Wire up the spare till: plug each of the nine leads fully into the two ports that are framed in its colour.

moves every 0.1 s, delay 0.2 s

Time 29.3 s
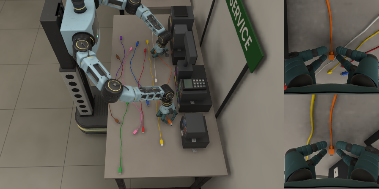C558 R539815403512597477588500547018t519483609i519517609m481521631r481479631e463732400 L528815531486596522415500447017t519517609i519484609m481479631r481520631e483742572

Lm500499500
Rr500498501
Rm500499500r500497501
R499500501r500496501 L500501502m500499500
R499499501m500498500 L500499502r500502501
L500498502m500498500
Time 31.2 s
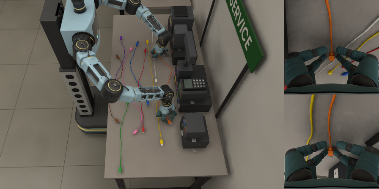C558 R539815403512597477588500547018t519483609i519517609m481510628r481483631e463732399 L528815531486596523415500448017t519517609i519484609m481479631r481521631e483742572

Rm500487494
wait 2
Lm500509500r500490500
Lm500515495r500485495
Lm500515495r500485495
Lm500515494r500485494
Lm500514494r500486494
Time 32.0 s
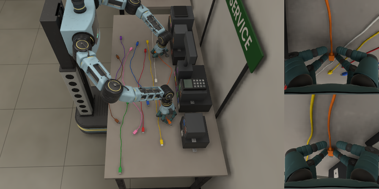C558 R539815403512597477588500547018t519483609i519517609m481510628r481483631e463732399 L528815531486596523415500448017t519517609i519484609m481486630r481514630e483742572

hold
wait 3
R497490501 L497491501e501493503
R495479503500498500500 L495483502500501500500
R491465512500496500500e492486492 L494472507500507500500
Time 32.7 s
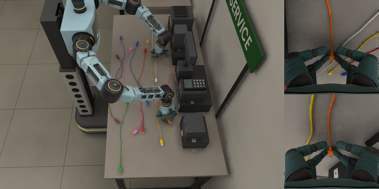C558 R539815403512597477588500547018t519483609i519517609m481510628r481483631e463732399 L528814531486596522415500448017t519517609i519484609m481487630r481514630e484742573

R488456525500493500500e490483491 L493467514500514500500
R487452542500489500500e494482494 L493465520499523500500
R488452556500485500500 L494467524500529500500
R491461568499483500500 L494470527500533500500
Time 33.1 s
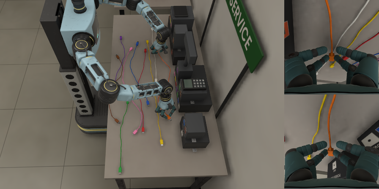C558 R536802410514597478585500553018t519483609i519517609m481510628r481483631e459727396 L526804535490597524408500460017t519517609i519484609m481487630r481514630e484736581

R493473575499482500500 L494473530500534500500
R495485580500481501500 L495476533500535501500
R495492583501481501500 L497477535500535501500e489482536
R493497583501481501500 L497480537501535501500e485483538
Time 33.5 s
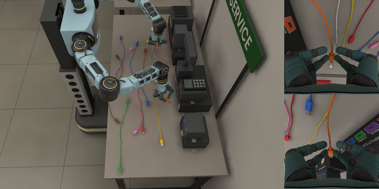C558 R534791434519596481572500569018t519483609i519517609m481510628r481483631e464724399 L525795544500597525400501499017t519517609i519484609m481487630r481514630e482730594

R490498583500481500500 L496481539501535500500e482483539
R489499583500481500500 L494483540500535500500
R488499583500481500500e532501541 L494484541500535500500
R489499582501481500500e531501546 L494486542500535501500
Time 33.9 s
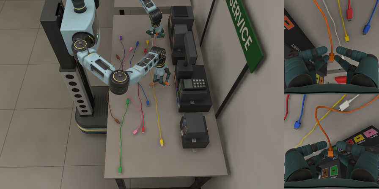C558 R532790462522596485555501584018t519483609i519517609m481510628r481483631e475725410 L524788557511597524408501540017t519517609i519484609m481487630r481514630e476724608

R489500582501481500500e529502551 L495486543501535500500
R489500581501481500500e526504555 L495488543501535500500
R490500581501481500500e522503557 L496488544501535500500
R490502581501481500500e518505561 L498489544500535501500
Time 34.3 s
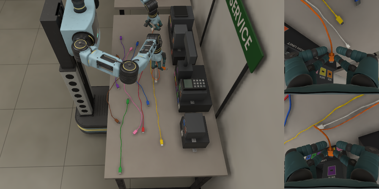C558 R529790491524597490535501594018t519483609i519517609m481510628r481483631e485725427 L523783571520597517432501574017t519517609i519484609m481487630r481514630e465722622

R490506579501481500500e513505562 L500490544500535501500
R491515573501482499500 L502491543500534500500
R494525563501483499500 L505495540501531500500
R504534546501486499500 L509501533501526500500
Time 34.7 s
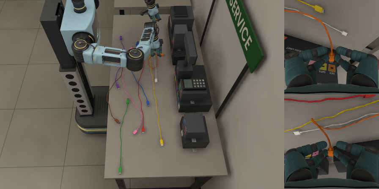C558 R526792518525597496513501599018t519483609i519517609m481510628r481483631e491727448 L523780586524597507468501595017t519517609i519484609m481487630r481514630e451721632

R514538529501489500500 L514507524501521500500
R519534513501493500500 L516511514501514500500
R518525503501495499500 L515512505
R512513498
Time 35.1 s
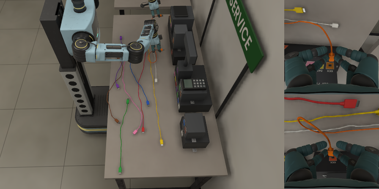C558 R528804532525597499499501600018t519483609i519517609m481510628r481483631e490734461 L527782596525597501494501600017t519517609i519484609m481487630r481514630e447722634

R506505497 L503504499
L499500499
L498499499500500499500
L499499499
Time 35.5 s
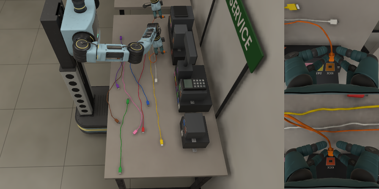C558 R532808532526597501497500600018t519483609i519517609m481510628r481483631e489736462 L530784597525597501496500600017t519517609i519484609m481487630r481514630e449723633

hold
hold
hold
R499500498 L499499498
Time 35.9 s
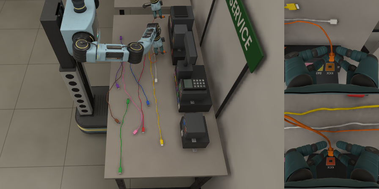C558 R532808532526597501497500600018t519483609i519517609m481510628r481483631e489736462 L530784597526597501496500600017t519517609i519484609m481487630r481514630e449723633

R499500497 L499499497
hold
hold
hold
hold
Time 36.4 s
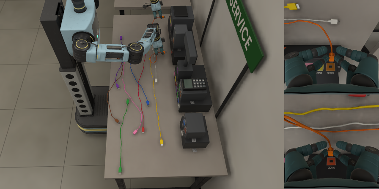C558 R532808531526596501497500600018t519483609i519517609m481510628r481483631e489736462 L530784596526597501496500600017t519517609i519484609m481487630r481514630e449723633

R505499500497501500500 L504498498500500501500
R510499501493502499500 L509498497501500501500
R515500502490503499500 L515497496501499502500
R516500502489503498500 L517498497501499502500
R514499501492502499500 L515498498
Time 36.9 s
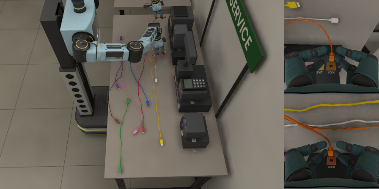C558 R535808532526596494499506600018t519483609i519517609m481510628r481483631e488736468 L533784596525597501496500600017t519517609i519484609m481487630r481514630e452723631

R510499500 L511498498501499500500
R507499499 L507498498
R504499499 L505499499
R504499499500500499500 L504499499
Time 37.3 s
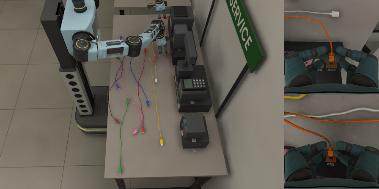C558 R539808532527595487500514599018t519483609i519517609m481510628r481483631e486736475 L538784595523597502495499600017t519517609i519484609m481487630r481514630e456723629

R503499499 L503500500
hold
L500499499
hold
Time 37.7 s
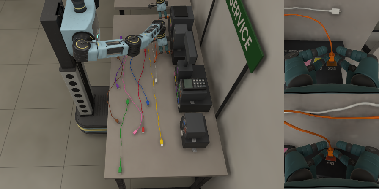C558 R541808532527595487500514599018t519483609i519517609m481510628r481483631e486736476 L539784596523597503495499600017t519517609i519484609m481487630r481514630e457723628

hold
hold
R501499499 L501500499
R503500499 L503500499
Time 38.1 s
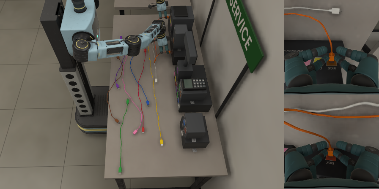C558 R541808532527595487500514599018t519483609i519517609m481510628r481483631e486736476 L539784595523597503495499600017t519517609i519484609m481487630r481514630e457723628

R504500499 L504500499
R505501499 L505500499
R505501499 L506501499
R505501499 L506501499
